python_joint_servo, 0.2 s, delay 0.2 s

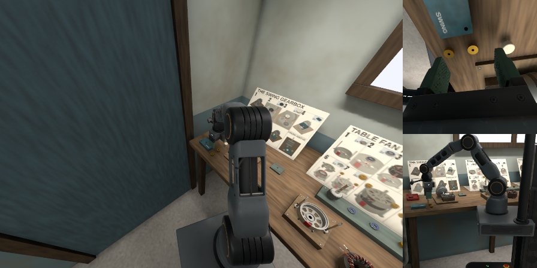R joints 14 29 97 0 54 -33, 520 -118 76, -1 0 -100, 33 -94 0, 72. Torso joints 396. Base. Camera 19 141 650, 70 -22 -68, -30 -95 0
arm.servo_j([0.249, 0.508, 1.701, -0.007, 0.938, -0.583])
arm.gripper.move(0.072)
torso.move(0.396)
base.move(0.000, 0.000, 0.000)

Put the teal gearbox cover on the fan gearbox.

arm.servo_j([0.159, 0.658, 1.531, -0.003, 0.954, -0.496])
